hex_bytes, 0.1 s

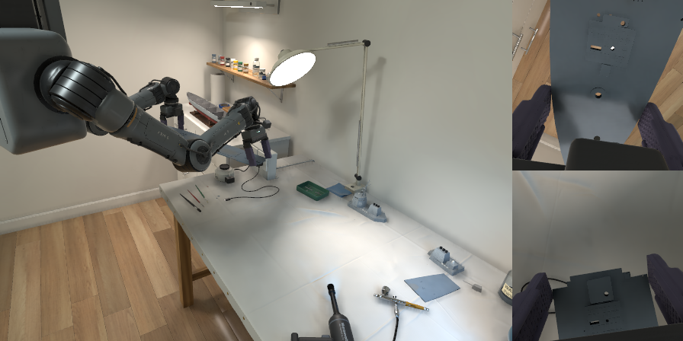R 42 517 1153, 30 93 -23, -60 0 -80, 91. L -371 522 1461, 0 100 1, -60 1 -80, 86. Base. Camera 1496, 2 44 90, 100 -5 0

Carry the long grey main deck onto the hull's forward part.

8008008008008008001348008008008008008001EB8608CB7EA
